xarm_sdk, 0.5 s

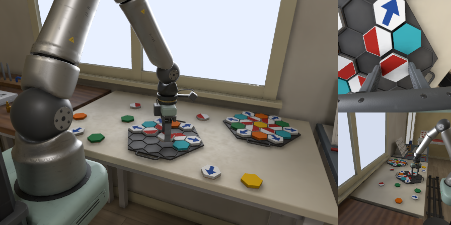R 410 -135 888, 0 0 -100, -87 -50 0, 53. Base. Camera -302 -412 1295, 86 33 -39, 37 -93 3
arm.set_servo_cartesian([410.1, -134.9, 888.4, 180.0, 0.2, -60.0])
arm.set_gripper_position(409)
base.move(0.0, 0.0, 0.0)

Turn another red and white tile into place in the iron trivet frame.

arm.set_servo_cartesian([410.2, -135.3, 867.6, 179.9, 0.2, -60.0])
arm.set_gripper_position(540)
